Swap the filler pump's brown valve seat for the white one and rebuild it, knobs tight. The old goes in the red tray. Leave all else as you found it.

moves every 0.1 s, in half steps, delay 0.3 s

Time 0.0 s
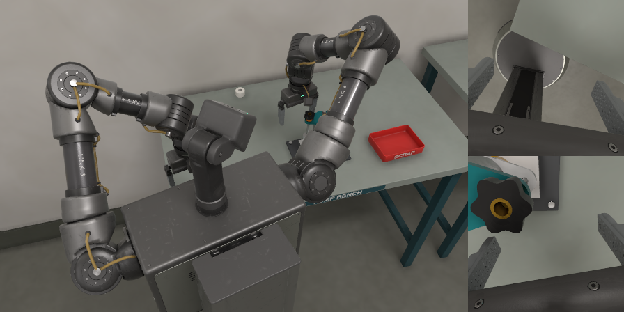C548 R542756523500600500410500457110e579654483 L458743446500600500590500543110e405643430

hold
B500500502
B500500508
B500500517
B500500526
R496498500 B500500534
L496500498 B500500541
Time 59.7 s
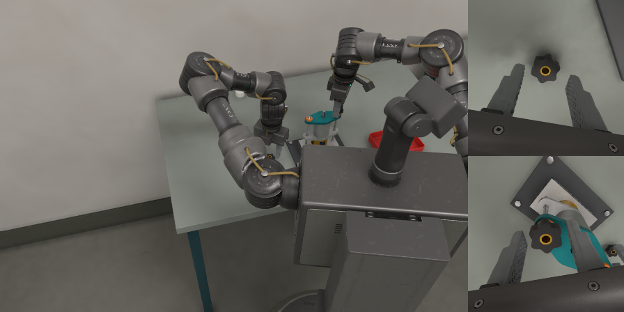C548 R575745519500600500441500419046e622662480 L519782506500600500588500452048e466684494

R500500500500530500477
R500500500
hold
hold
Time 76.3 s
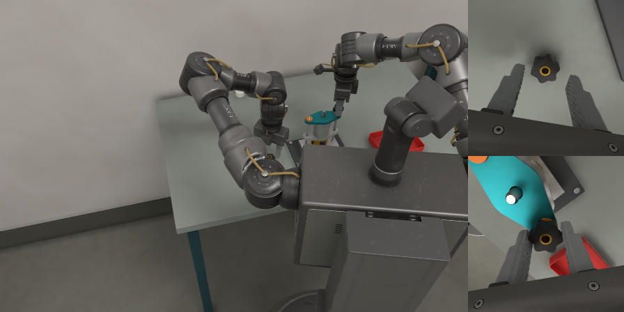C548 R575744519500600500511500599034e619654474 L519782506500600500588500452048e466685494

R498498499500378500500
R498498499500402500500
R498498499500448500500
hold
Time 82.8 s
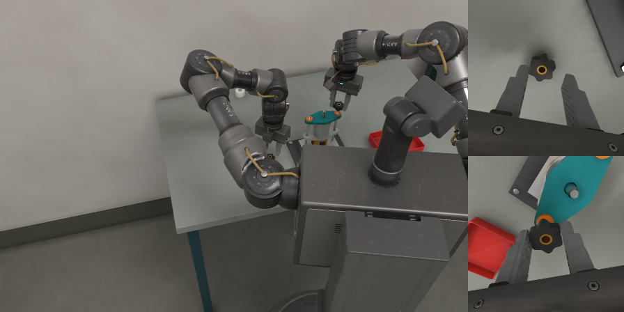C548 R575740519500600500412500548034e617649471 L521778506500600500585500448038e467683494

R571574554500530500500 L572386518500554500500e561420488
R567590552500528500500 L575394518500556500500e567426486
R564598550502528501500e539586550 L576412516500556500500
R563602548502528501500e538592548 L572432514500554500500
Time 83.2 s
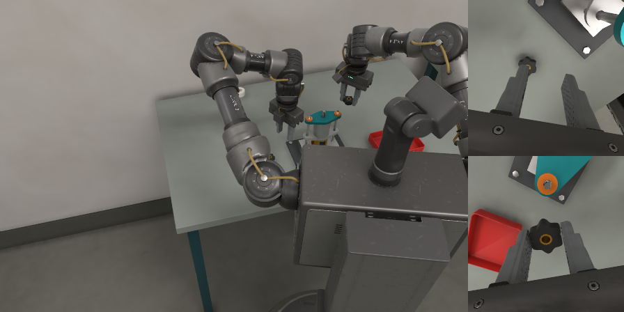C548 R586743528500600500422500562034e621652473 L532758509500600500565500424038e476669493

R563604548500528500500e530596541 L557460513500544500500
R559602546501524498500e519594533 L538484509500528500500
R552600539501522498500e514596528 L518496505500514500500
R539590533503518499500
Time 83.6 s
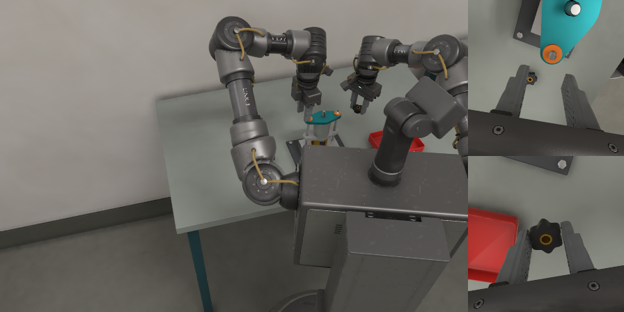C548 R600765539499600499437500578034e630672485 L548741512500600500529500404038e492655491

R524566520503512499500
R511544508
R504518502
R500506500500500500500
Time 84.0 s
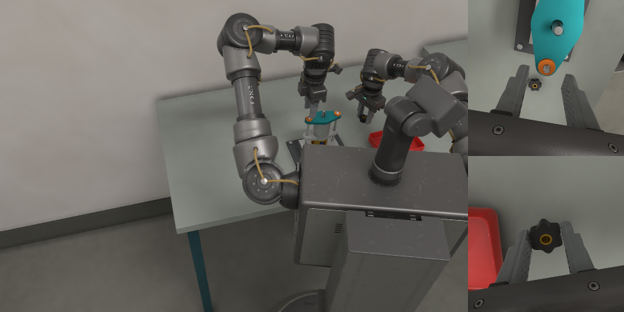C548 R609782545500600500447500585034e631686489 L550740513500600500523500403038e495654491

hold
hold
R500498500
hold
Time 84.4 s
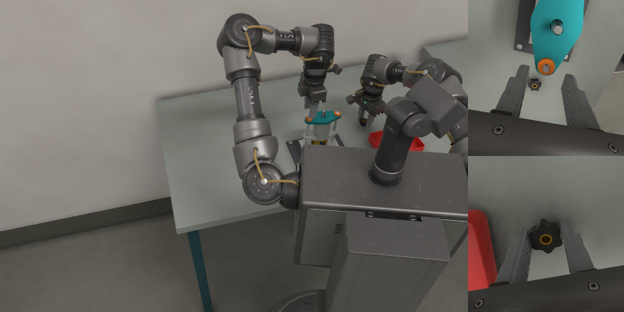C548 R609786546500600500448500585034e631691490 L550740513500600500523500403038e494654491

hold
hold
R500498500
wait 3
R500506500 L500514500
R500512500 L501528498
R500516500 L499536497
R500514500 L500532500
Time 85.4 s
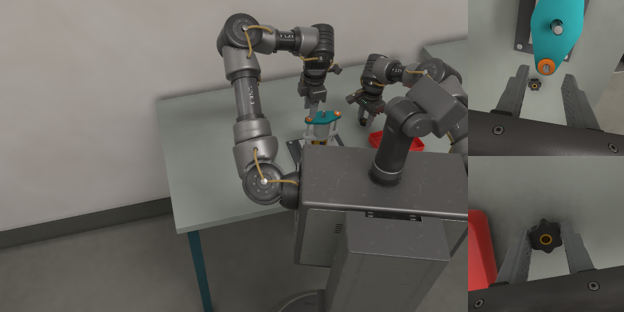C548 R609786546500600500448500585034e631691490 L550741513500600500523500403038e494655492

R500508500 L498520499
R500502500500500500514 L500508500500500500475
hold
hold
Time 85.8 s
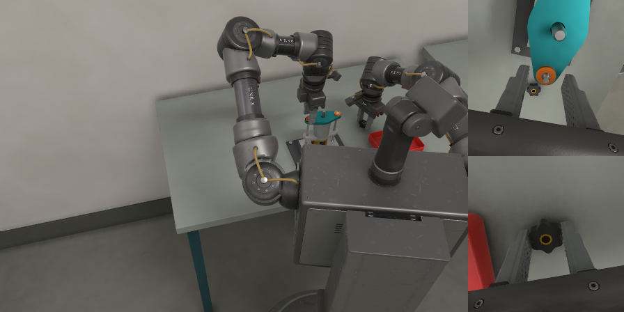C548 R609789546500600500448500585034e631693490 L550747513500600500523500403038e494658494

hold
hold
hold
R500498500 L498498499
